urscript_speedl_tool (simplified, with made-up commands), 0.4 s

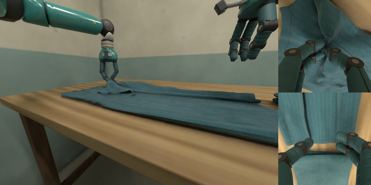R 273 -34 260, 0 100 0, 41 0 91, 40, tips 0 -29 146, 12 28 147, -12 28 147. L -154 59 501, -1 100 -1, 100 1 5, 0, tips 0 6 147, 12 -7 147, -12 -6 148. Base. Head 34 15. Camera 114, 0 26 97, 100 0 0

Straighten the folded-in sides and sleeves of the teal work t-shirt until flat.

right: speedl(in_tool([0.000, 0.000, 0.000, 0.00, 0.00, 0.00]), a=5)
right: rq_move(172)
right: set_thumb([0.000, 0.000, 0.000])
right: set_index([0.000, 0.000, 0.000])
right: set_middle([0.000, 0.000, 0.000])
left: speedl(in_tool([0.001, -0.016, -0.002, 0.00, 0.00, 0.00]), a=5)
left: rq_move(255)
left: set_thumb([0.000, 0.000, 0.000])
left: set_index([0.000, 0.000, 0.000])
left: set_middle([0.000, 0.000, 0.000])
set_base([0.000, 0.000, 0.000])
set_head([0.00, 0.00])
